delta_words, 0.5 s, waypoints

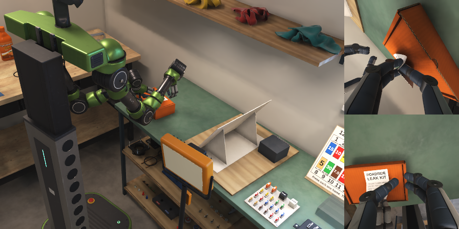R 45 1174 1814, 4 100 3, 58 0 -82, 12, tips 0 -15 146, 12 14 146, -12 14 146. L -62 1199 1824, 69 64 34, -73 61 31, 0, tips 0 4 144, 12 -5 145, -12 -4 146. Base. Camera 1315, 3 59 81, 100 -5 0

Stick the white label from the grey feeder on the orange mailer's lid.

R right 0 close 1t500500500i500500500m500500500 L down 5 tipnear 3 tipleft 4t500496498i500506497m500505498 B500500500
